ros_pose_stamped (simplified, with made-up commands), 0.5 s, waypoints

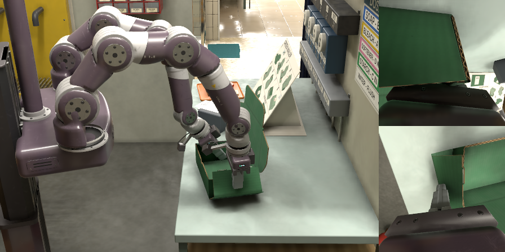R 487 -176 85, 5 14 -99, 9 99 14, 0. L 530 113 28, 59 10 -80, 10 97 20, 30. Base. Camera 47 -1373 909, 22 87 -44, 97 -26 -3
right_pose: {position: {x: 0.4870, y: -0.1756, z: 0.0848}, orientation: {x: 0.049, y: 0.996, z: 0.070, w: 0.022}}
right_gripper: {position: 0.0000}
left_pose: {position: {x: 0.5305, y: 0.1126, z: 0.0278}, orientation: {x: 0.079, y: 0.946, z: 0.080, w: 0.304}}
left_gripper: {position: 0.0295}
base: {forward: 0.0000, left: 0.0000, turn_left: 0.000}

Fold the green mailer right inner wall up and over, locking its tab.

right_pose: {position: {x: 0.4941, y: -0.1380, z: 0.0933}, orientation: {x: 0.048, y: 0.999, z: -0.001, w: 0.003}}
right_gripper: {position: 0.0437}
left_pose: {position: {x: 0.5298, y: 0.1138, z: 0.0192}, orientation: {x: 0.077, y: 0.942, z: 0.083, w: 0.315}}
